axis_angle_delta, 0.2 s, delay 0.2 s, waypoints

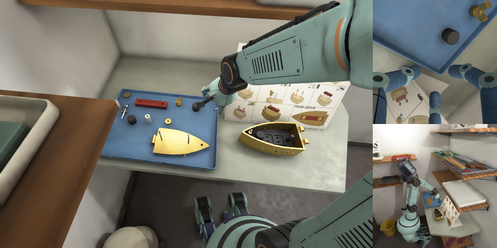R 425 47 115, 38 1 -92, 92 -6 38, 46, tips 0 -31 146, 27 16 146, -27 16 146. Base. Head -7 59. Camera 48 202 597, 51 -6 -86, -11 -99 0

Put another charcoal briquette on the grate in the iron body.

position: 4.6 5.5 -3.9; rotation: 0.06 1.00 -0.02 13.6; thumb: 0.0 0.0 0.0; index: 0.0 0.0 0.0; middle: 0.0 0.0 0.0
base: 0.0 0.0 0.0
